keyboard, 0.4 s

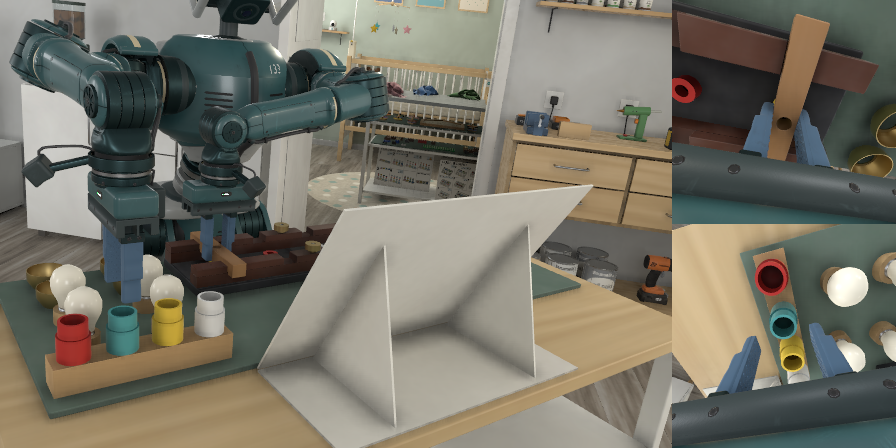R -219 312 696, 0 100 0, -57 0 82, 54. L -163 388 1021, 0 100 0, -82 -1 -57, 24. Base. Camera 444, 3 30 95, 100 -10 0

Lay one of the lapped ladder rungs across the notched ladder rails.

L> z12
